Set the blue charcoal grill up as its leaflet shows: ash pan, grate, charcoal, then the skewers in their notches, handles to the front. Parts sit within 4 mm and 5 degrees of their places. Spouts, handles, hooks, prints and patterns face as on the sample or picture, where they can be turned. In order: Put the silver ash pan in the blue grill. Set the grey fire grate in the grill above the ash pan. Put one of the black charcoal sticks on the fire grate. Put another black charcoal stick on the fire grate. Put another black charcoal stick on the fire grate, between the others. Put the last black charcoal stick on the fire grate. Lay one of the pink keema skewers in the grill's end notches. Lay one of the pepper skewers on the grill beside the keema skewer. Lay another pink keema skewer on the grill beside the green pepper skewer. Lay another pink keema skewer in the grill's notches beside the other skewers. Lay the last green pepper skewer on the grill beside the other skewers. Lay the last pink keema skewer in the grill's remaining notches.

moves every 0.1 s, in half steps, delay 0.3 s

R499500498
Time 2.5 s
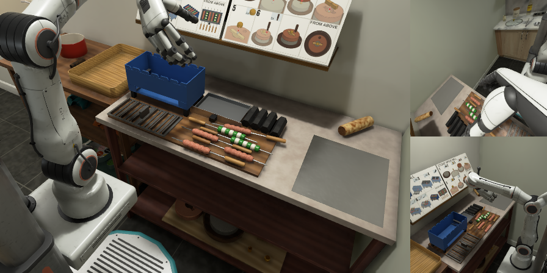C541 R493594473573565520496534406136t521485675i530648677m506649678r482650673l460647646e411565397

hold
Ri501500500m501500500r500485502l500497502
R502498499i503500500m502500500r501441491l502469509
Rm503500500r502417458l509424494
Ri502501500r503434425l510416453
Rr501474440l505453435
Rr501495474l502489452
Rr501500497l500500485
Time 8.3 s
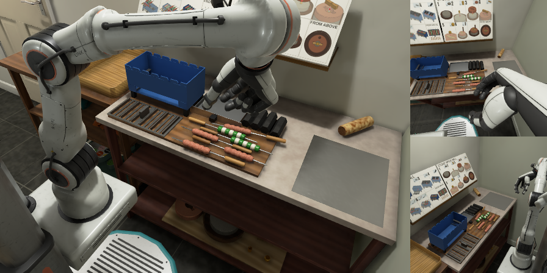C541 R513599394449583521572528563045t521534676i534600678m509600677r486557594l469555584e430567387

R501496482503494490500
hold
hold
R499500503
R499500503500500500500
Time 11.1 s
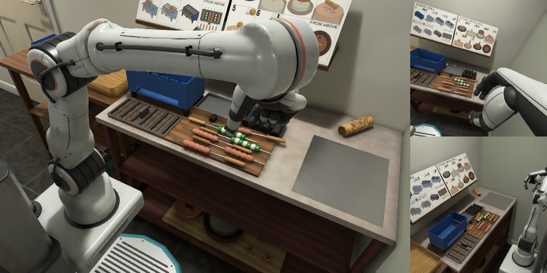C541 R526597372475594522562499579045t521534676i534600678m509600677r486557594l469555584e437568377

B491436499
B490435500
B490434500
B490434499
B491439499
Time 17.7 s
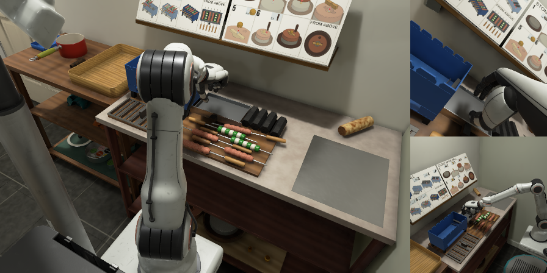C541 R510670511512597523545474585043t521534676i534599678m509599677r486557594l470555584e485571373

hold
R502498495
R503496492
hold
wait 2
R504516488m500501500
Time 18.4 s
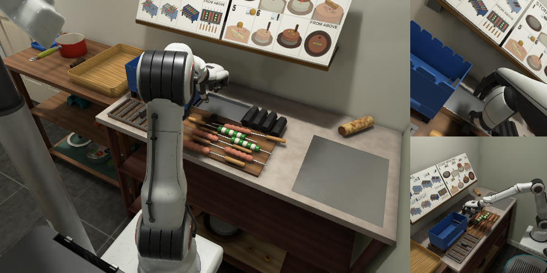C541 R510670511512597523545474585043t521534676i534599678m509599677r486557594l470555584e485571372

R507534475500502500500t500504500i499498500m500499500r500500499
R511548468t500501500i500499500r500501500
R510554466t500503500i500498500r500500499
R507558475t500499500i500500501r500500501
R505560485498502501500i500501500
R503552492i500501500
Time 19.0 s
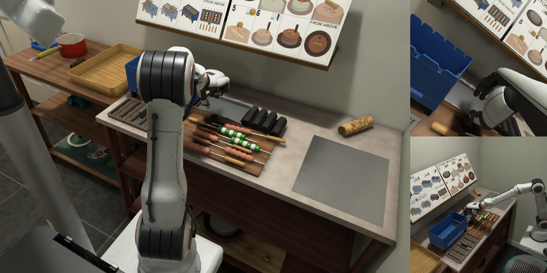C541 R511677507512597523546474585040t522537676i534597678m509598677r486557594l470555584e486571372

R503538497500500500500
R504526499
R504520499
hold
R501502497
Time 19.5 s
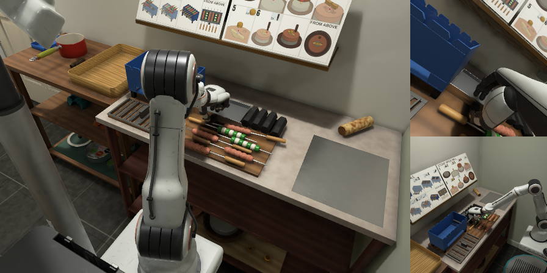C541 R512691503512597522546474585041t522536676i534598678m509598677r486557594l470555585e487573377

R501496497
hold
Rt500502500i500497500m500498501
Rt500504500i500494500m500496501
Rt500504500i500494500m500495500
Rt500504500i500494500m500494500
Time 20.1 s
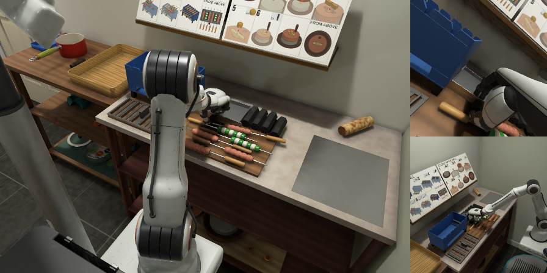C541 R513694503512597523546474585041t522536676i534598678m509598677r486557594l470555585e487574379

Ri500499500m500495500
Rt500499500i500498500m500499500r500500499
Rt501512497i499493498m500495497r500500497l500501498
Rt502524493i498487496m500490495r500500496l501500496
Rt503533489i497483495m500486494r500500496l501501496
Rr500500496l501501496
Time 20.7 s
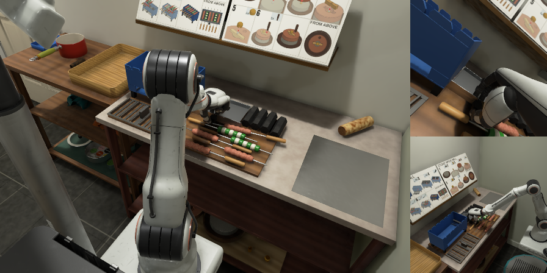C541 R513694503512597523546474585031t522539677i534592679m509592679r486557594l470555584e487574379

Rm499485494r500500496l501501496
R500490500498500494500i498483494r500501496
R500482500496500489500r500501496l500501497
R501474497494500485500r499501496l500501497
R505472496493500481500
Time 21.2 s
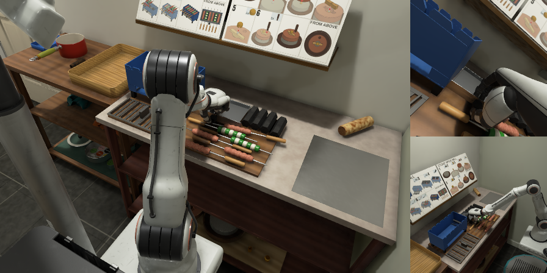C541 R513694503512597522546475585027t522542676i533590678m509591677r486557587l470557578e487574379

R509472494493500483500t503532489i497484495r499501497l500501497
R513476490494500485500
R518470486t504532489r500502498l500501498
R519464482
R517460482504500505500
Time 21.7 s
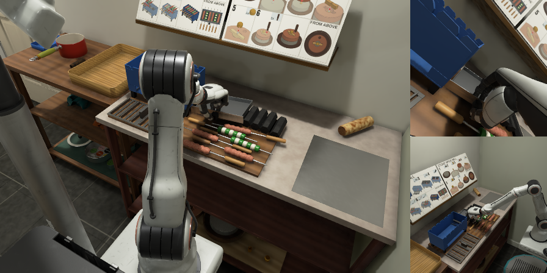C541 R514689503524596515543475587027t521542676i534590678m509591678r486558582l470558574e485573378

R509462485505500507500r499502499
R504474490504500505500
hold
hold
R500496500
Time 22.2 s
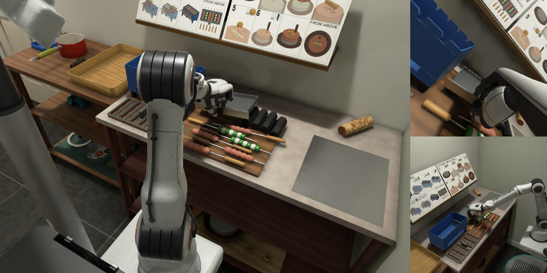C541 R518681499525596515543475587027t521542676i533590678m509591678r486560580l469559572e486570371

hold
hold
R494492474501502497500
R487488451499502496500
R476482425496502495500
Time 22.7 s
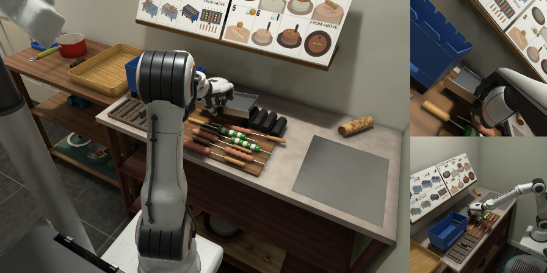C541 R518680499524596516543475587027t521542676i533590678m509591678r485561580l469559572e486570370

R470482411491504495500
R466480399490504496500
R461480399490504496500
R453478400490504497500
R443476407491506499500
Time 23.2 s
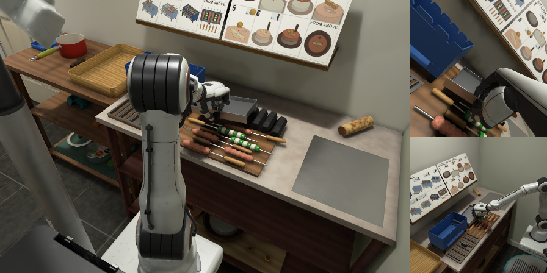C541 R514677485527596512544477587027t521542676i533590678m509591678r485561580l469559572e484567359

R429476421494506500500
R413478438496506501500
R400484467498506505500
R394492493500504506500
R392500516503504507500
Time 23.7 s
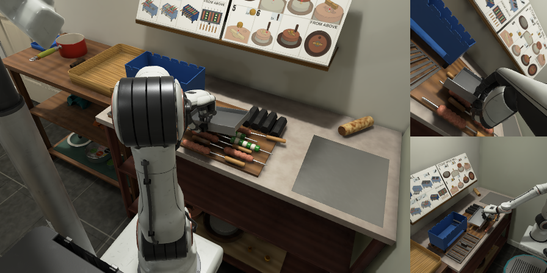C541 R500672460529596505547481586027t521542676i533590678m509591678r485561580l469559572e484565336

R390506527507502508500
R394510536507502508500
R398512541509500507500
R400514547510500509500
R402516546510500509500
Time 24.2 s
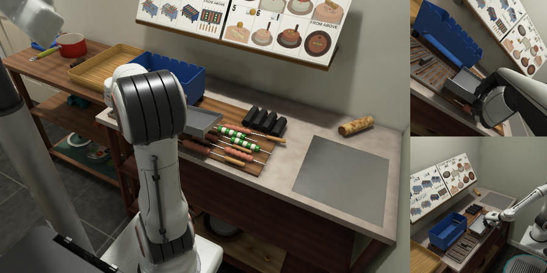C541 R472670459525597507552480583027t521542676i533590678m509591678r485561580l469559572e482565342

R403518548512500508500
R405518549513498506500
R411518547511498506500
R421516540511498506500
R441512530509498505500
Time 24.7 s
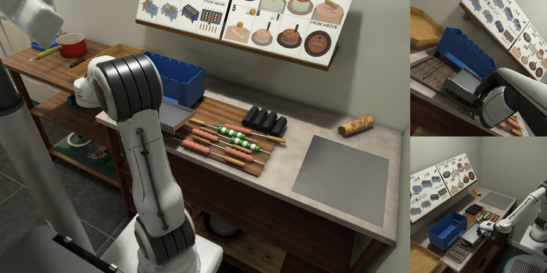C541 R444675472519597514554477581027t521542676i533590678m509591678r485561580l469559572e470568360

R461506520506498504500
R480500510505500502500
R493498503
hold
hold
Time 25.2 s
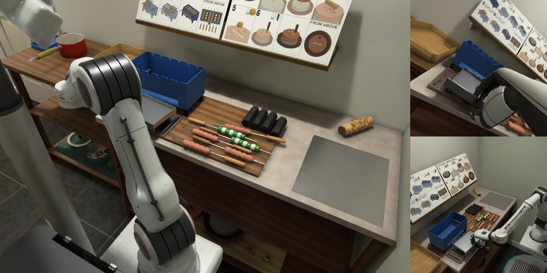C541 R426680483516597521555474580027t521542676i533590678m509591678r485561580l469559572e458574371

hold
hold
hold
R502496499t505531490
hold
hold
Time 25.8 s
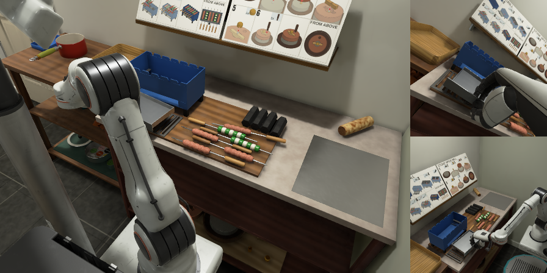C541 R425680483515596522555473579027t521542676i533590678m509591678r485561580l469559572e458574371

hold
R503498512
R504500526502498499500
R506502530
R508500525
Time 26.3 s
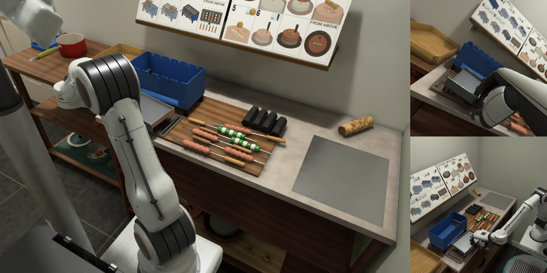C541 R425680484515596522555473579027t522542676i533590678m509590678r485561580l469559572e458574371

R506496519
R502496516
R499496513502498499500
R500496511502496499500
R506496509502494499500
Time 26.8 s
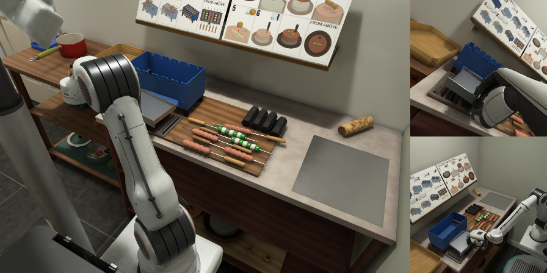C541 R426681491515596522554474580027t522542676i533590678m509590678r485561580l469559572e457576375

R513496506502494499500
R516496507502494499500
R516496507502494499500
R515496509502496499500
R515496511502496499500
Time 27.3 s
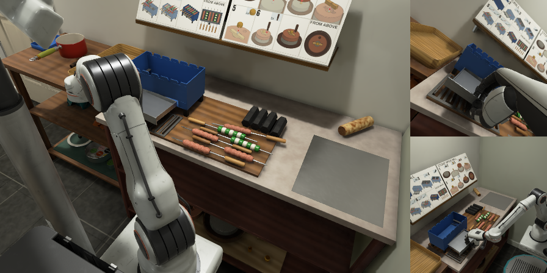C541 R427681494514596522551474582027t522542676i533590678m509590678r485561580l469559572e458576376

R520496518502496499500
R523496525
R526498533502498499500t503531489
R526498539
R530498542504498499500
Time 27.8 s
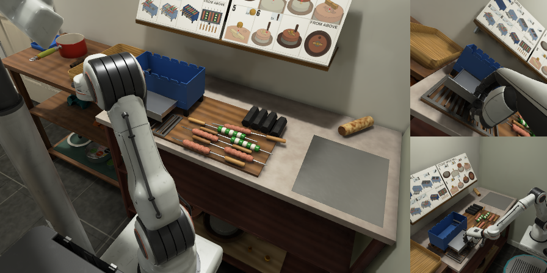C541 R432681498513596523547474584027t522542676i533590678m509590678r485561580l469559572e460576377

R529498540
R525498535
R519496527
R512498514
hold
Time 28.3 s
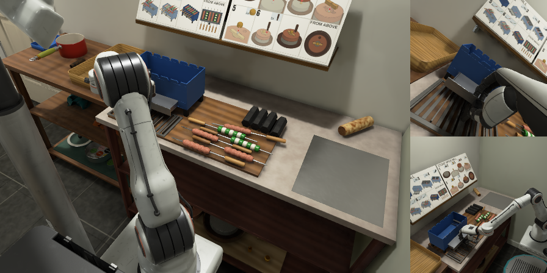C541 R439682510513596523546474585027t522542676i533590678m509590678r485561580l469559572e461578382

R501494497
hold
hold
hold
hold
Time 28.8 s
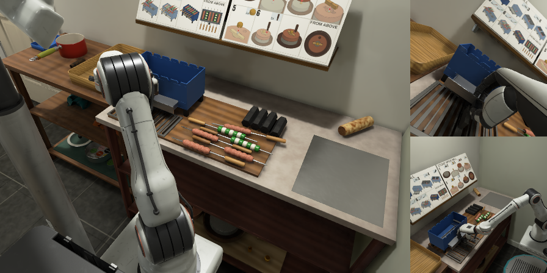C541 R441682513513596523546473585027t522542676i533590678m509590678r485561580l469559572e462580385

R500494496
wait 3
R499498496501498502500t501516496i499491498m499492498
Rt500501500i500499500m500499500
R500496494500500500500t500499500i500501500m500501500
R499496492t500499499i500501499m500502499
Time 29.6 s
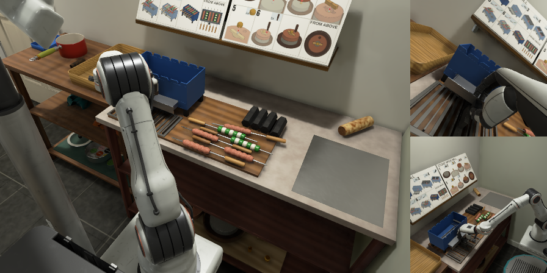C541 R441682512513596524546473585027t522542676i533590678m509590678r485561580l469559572e462579384

R501496493507500495500t500499499i500502499m500502499
R504494494512500493500t500498500i500503500m500502500
R503494492518500491500t500495500i500506500m500504500r500497504l501498505
R503494492523498488500t500496501i500504500m500504500r501496505l500498504
R503496490523498488500t500498501r500498508l501498508
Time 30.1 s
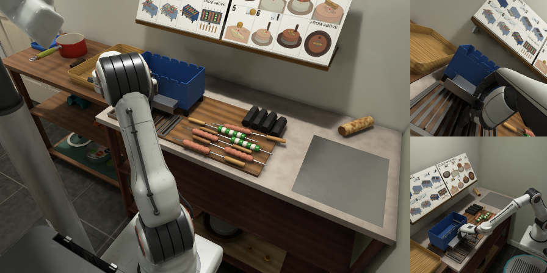C541 R441681511514595526545470584033t522539676i534593678m509593678r485561580l469559572e462579384

R501496491522500489500r500499505l501499505
R499498492518500491500t500501500
R500500494512500493500r500500503l500500502
Rr500500503l500500502
Rr500500503l501500502
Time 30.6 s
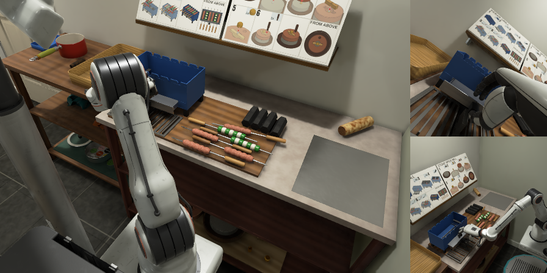C541 R442679511523587544540450577042t522535677i534598678m509598678r486557588l469556580e460579382

Rr500500503l501500502
hold
Rl500499502
Rt499500500
R500498496506500498500i500494500m500495500
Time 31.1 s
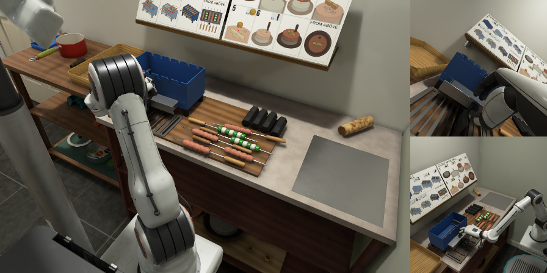C541 R442679511525585547539447575041t522535677i534598678m509598678r486557593l470556583e459579382

R499500492511500496500i500489500m500489500
R496502491518500491500t500506499i500499499m500499499l501500499
R496502489525502488500t501512498i499499499m500499499r500500497l501501497
R496504489527502487500t500501500i500497500m500498500r500500501l501500500
R498502494523500488500t500496501i500497501m500497501r500500501l500500501
R504504505516500491500i500497501m500497501
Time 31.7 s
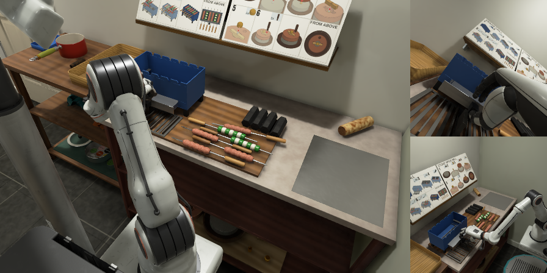C541 R441679510528580553537440571032t521536676i534590678m509590677r486557594l470555585e457580383

R511504517t501508499i500497499m500498499r500500499
R517502526r500501497l500501497
R518500527i500498499m500498499r500501497
R516500524r500500497
R513498521i500499500l501500499
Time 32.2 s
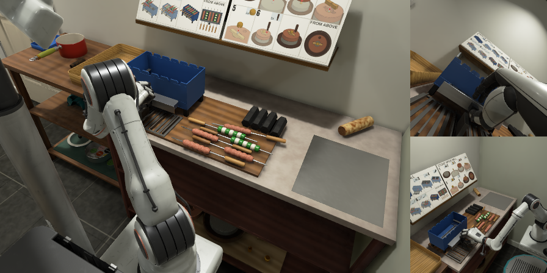C541 R442680511535567566531426559027t521539677i533587678m509588678r486557593l470555585e452585388

R512498519t500502499m500499500r500500499l501500499
R510498515i500499500
R506498509
hold
R502498499r500500499
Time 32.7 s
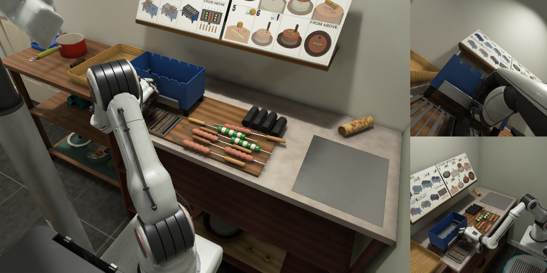C541 R446680518535567565531426559018t522546675i533585677m509586677r486557590l470556581e454587392

Rt500501500
Rl500500499
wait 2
R503498501t500501500i500499500m500499500
R503498503t500502500r500501499
R503496503t499501500
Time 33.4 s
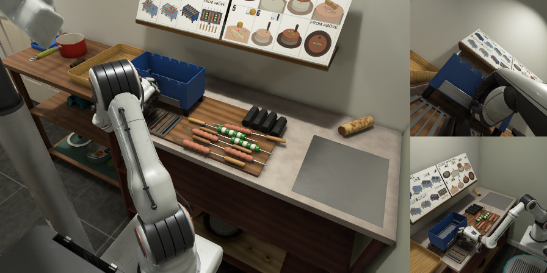C541 R446680520535567565531426559016t522548675i533584677m509586677r486557589l470556580e454588392

hold
Rt500502500
hold
Ri500499500m500499500
Rl501500499
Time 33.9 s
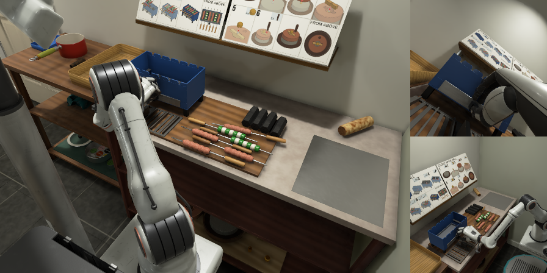C541 R447680520535567565531426559015t522547675i533583677m508584676r486558588l470556580e454588393

R501498497
R497492488t500501500i500502501m500502501r500500501l500500501
R492484480t500496501i500506501m500506501r500500503l500500502
R490480476t499493501i500508501m500508501r500498504l500500502
R492484480r500499504l500500502
R496490489i500503500l500500503
Rr500500502
Rl501499502
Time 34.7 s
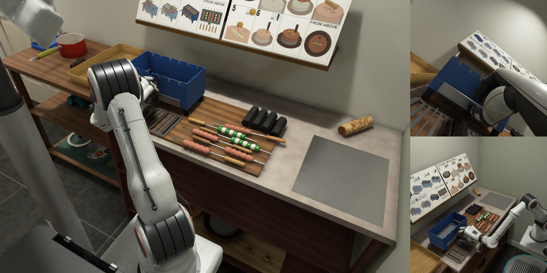C541 R445678517535567566531426559023t521545676i533588678m508589677r486557591l470556581e454586390

hold
R501498497
hold
B500501500
B500509500
B500522500
B500537500
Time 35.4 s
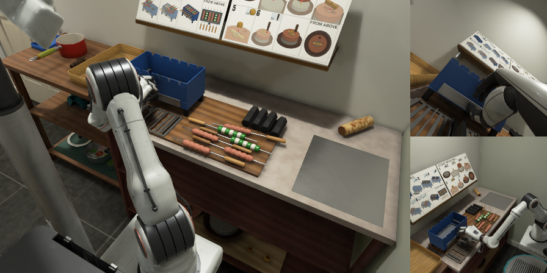C541 R444677516535567565531426559028t521542676i533591678m508592678r486557594l470555585e454585389

B500550501
B500556501
B499557500
B499552500
B500543500
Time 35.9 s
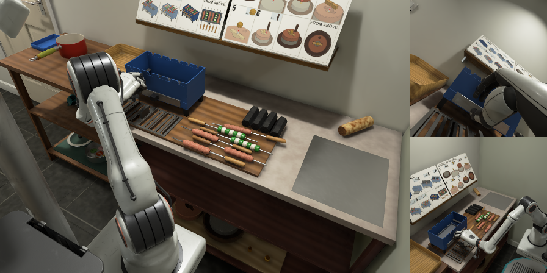C541 R429677524535567566531426559029t521542676i533591678m508592678r486557594l470555585e441585396

B500531501
B500516500
hold
hold
hold
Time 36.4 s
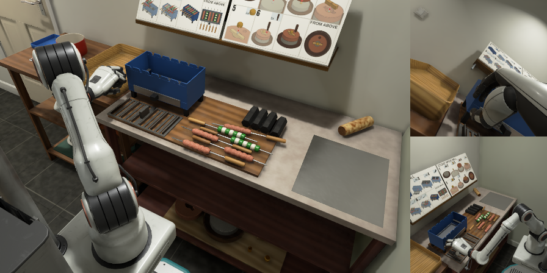C541 R407677535535567565531426560029t521542676i533591678m508592678r486557594l470555585e418585407

hold
hold
hold
hold
R496476495498494501500
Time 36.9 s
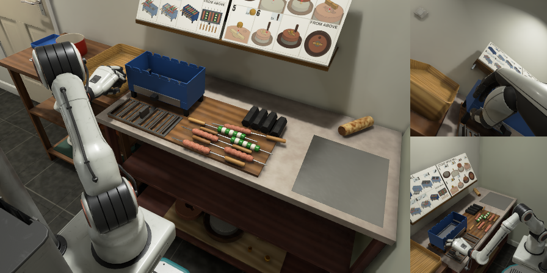C541 R408677534535567566531426559029t521542676i533591678m508592678r486557594l470555585e418585407

R489450494494490502500
R484420492491484504500
R478404489488478503500
R476394488486476503500
R474390489486474502500
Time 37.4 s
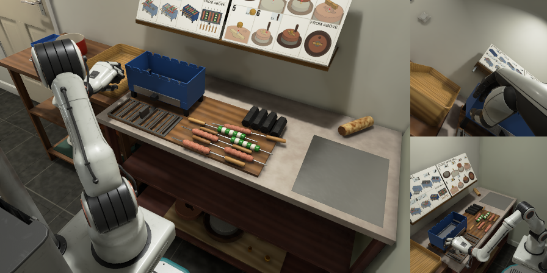C541 R405670534531569565528428563029t521541676i533591678m508592678r486557594l470555585e420582404

R476386488486472502500
R480390487483472500500
R484404487485472500500
R488418487487474499500
R496436489487476499500
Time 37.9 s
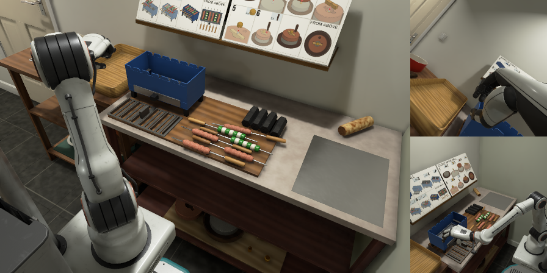C541 R398642531515578561513438577029t521541676i533591678m508592678r486557594l470555585e433570385

R500448489489478500500
R503462490489480500500
R505472491491482499500
R507478491492484497500
R513486488492486497500
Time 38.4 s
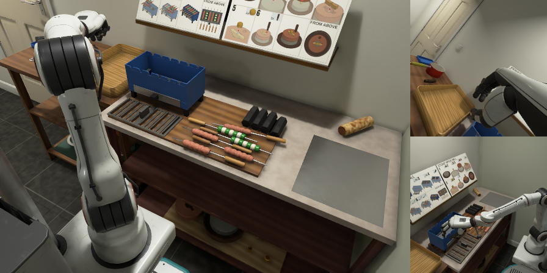C541 R394625528503585552493448585029t521542676i533591678m508592678r486557594l470555585e440566374

R513492488493484499500
R515498490493484499500
R516502491495484498500
R518508491496484495500
R521512487496484495500
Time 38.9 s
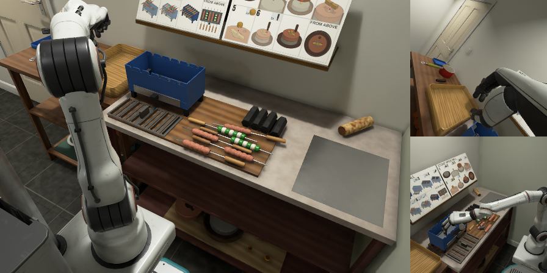C541 R396621526497589546479454586029t521542676i533591678m508592678r486557594l470555585e442566371

R523518487497484497500
R527524487497482497500
R527530487498482494500
R529534486500482494500
R534544484499480492500
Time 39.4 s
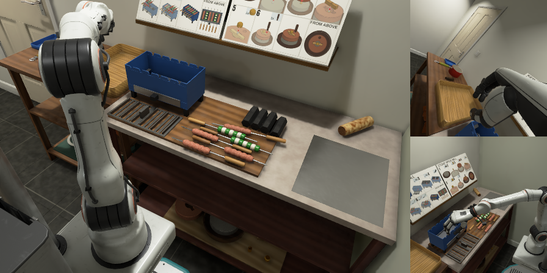C541 R401624523494590542464459584029t521542676i533591678m508592678r486557594l470555585e444565370

R543554483498476490500
R546562481496474489500
R553574481492472486500
R558584479489470483500
R561590480486468482500
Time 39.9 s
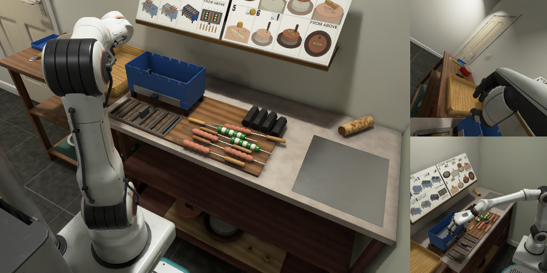C541 R410636519493591540446463575029t521542676i533591678m508592678r486557594l470555585e446566371

R559588480484468483500
R557586481484470481500
R555584480484472481500
R553580481484472481500
R547572483484474483500
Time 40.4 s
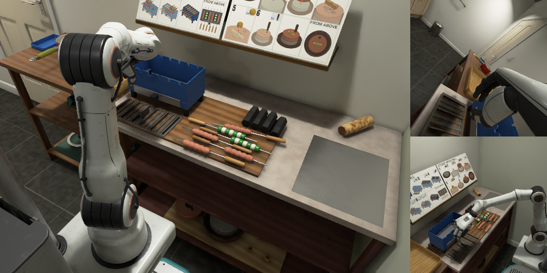C541 R425659513497596529422480559029t521542676i533591678m508592678r486557594l470555585e448568381

R536554488488480487500
R524538490492486490500
R512516493495494493500
R505504496
R501498497
